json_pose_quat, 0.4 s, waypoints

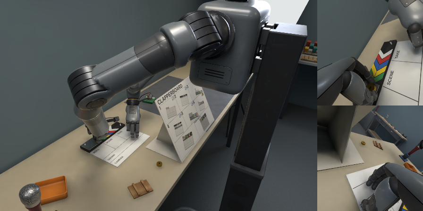R 427 -14 20, 0 0 -100, -50 87 0, 33, tips 17 21 123, 26 71 125, 6 72 125, -13 40 66. L 534 141 36, 0 1 -100, -78 63 1, 16, tips 16 -29 123, 25 -60 124, 6 -62 125, -13 -42 57. Base. Camera -115 779 711, 41 -77 -49, -87 -49 4
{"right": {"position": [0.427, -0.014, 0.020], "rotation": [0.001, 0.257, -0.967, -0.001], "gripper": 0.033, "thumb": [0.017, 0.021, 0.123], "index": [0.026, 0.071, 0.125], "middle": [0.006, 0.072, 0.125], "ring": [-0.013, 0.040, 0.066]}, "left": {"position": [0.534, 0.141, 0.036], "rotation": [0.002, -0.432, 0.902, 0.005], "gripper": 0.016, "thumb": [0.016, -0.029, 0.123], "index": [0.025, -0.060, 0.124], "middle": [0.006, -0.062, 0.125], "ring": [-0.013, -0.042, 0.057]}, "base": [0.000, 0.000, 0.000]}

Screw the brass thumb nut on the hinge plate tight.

{"right": {"position": [0.426, -0.016, 0.014], "rotation": [0.004, 0.257, -0.966, -0.003], "thumb": [0.017, 0.022, 0.124], "index": [0.026, 0.072, 0.125], "middle": [0.006, 0.072, 0.124]}, "left": {"position": [0.535, 0.143, 0.034], "rotation": [-0.003, -0.018, 1.000, 0.004], "gripper": 0.001, "thumb": [0.017, -0.044, 0.119], "index": [0.024, -0.054, 0.122], "middle": [0.006, -0.054, 0.122], "ring": [-0.013, -0.041, 0.057]}}
